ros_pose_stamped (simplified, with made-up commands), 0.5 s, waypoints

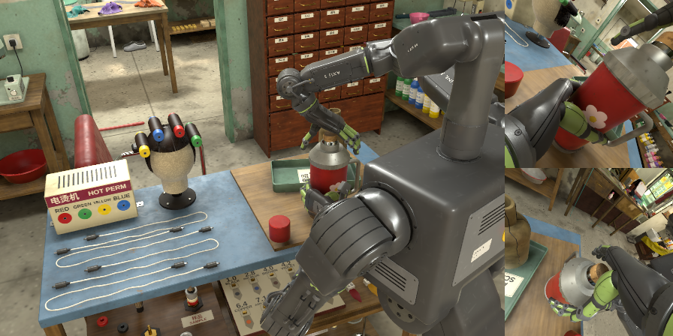R 475 -154 227, 0 0 -100, -68 -74 0, 96, tips 15 -23 117, 21 117 117, 4 118 118, -12 119 114, -28 116 94. L 471 -153 98, 47 -86 -21, -88 -47 -1, 96, tips 19 12 123, 22 -108 123, 5 -103 126, -12 -103 122, -28 -104 102. Base. Camera -324 632 859, 71 -47 -53, -58 -81 -5
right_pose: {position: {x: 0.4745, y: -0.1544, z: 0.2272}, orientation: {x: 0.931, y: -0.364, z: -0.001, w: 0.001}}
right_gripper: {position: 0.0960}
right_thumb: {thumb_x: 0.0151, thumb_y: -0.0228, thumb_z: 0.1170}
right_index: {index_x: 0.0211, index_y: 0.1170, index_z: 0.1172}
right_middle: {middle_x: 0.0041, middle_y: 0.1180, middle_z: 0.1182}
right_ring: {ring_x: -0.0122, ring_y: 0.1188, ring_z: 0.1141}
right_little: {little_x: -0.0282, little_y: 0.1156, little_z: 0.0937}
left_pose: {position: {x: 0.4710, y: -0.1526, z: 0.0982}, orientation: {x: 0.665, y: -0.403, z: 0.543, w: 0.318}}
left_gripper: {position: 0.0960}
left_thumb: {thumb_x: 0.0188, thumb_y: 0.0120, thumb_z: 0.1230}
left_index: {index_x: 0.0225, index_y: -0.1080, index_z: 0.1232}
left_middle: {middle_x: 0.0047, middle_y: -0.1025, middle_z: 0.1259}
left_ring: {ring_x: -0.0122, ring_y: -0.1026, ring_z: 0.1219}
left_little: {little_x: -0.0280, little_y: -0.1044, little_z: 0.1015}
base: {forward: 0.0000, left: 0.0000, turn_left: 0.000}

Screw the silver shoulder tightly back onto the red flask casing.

right_pose: {position: {x: 0.4742, y: -0.1548, z: 0.2167}, orientation: {x: 0.989, y: 0.146, z: -0.001, w: 0.000}}
right_thumb: {thumb_x: 0.0150, thumb_y: -0.0247, thumb_z: 0.1162}
right_index: {index_x: 0.0210, index_y: 0.1179, index_z: 0.1168}
right_middle: {middle_x: 0.0041, middle_y: 0.1185, middle_z: 0.1181}
right_ring: {ring_x: -0.0123, ring_y: 0.1187, ring_z: 0.1142}
right_little: {little_x: -0.0282, little_y: 0.1158, little_z: 0.0935}
left_pose: {position: {x: 0.4712, y: -0.1521, z: 0.0961}, orientation: {x: 0.668, y: -0.399, z: 0.540, w: 0.321}}
left_gripper: {position: 0.0874}
left_thumb: {thumb_x: 0.0194, thumb_y: -0.0387, thumb_z: 0.1251}
left_index: {index_x: 0.0206, index_y: -0.0769, index_z: 0.1289}
left_middle: {middle_x: 0.0034, middle_y: -0.0845, middle_z: 0.1253}
left_ring: {ring_x: -0.0112, ring_y: -0.0947, ring_z: 0.1231}
left_little: {little_x: -0.0281, little_y: -0.1043, little_z: 0.1016}
base: {forward: 0.0001, left: 0.0000, turn_left: 0.000}
